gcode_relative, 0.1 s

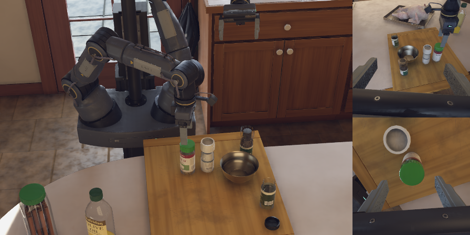R 437 173 184, 0 2 -100, 96 -26 0, 76. L 156 380 375, 89 -16 -43, -22 -97 -10, 110. Camera 1830 71 1303, -80 4 -60, 7 100 -2

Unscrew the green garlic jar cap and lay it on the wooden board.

T1 G91 G1 X-0.5 Y0.2 Z-0.3
T2 G91 G1 X-0.1 Y-0.4 Z0.1
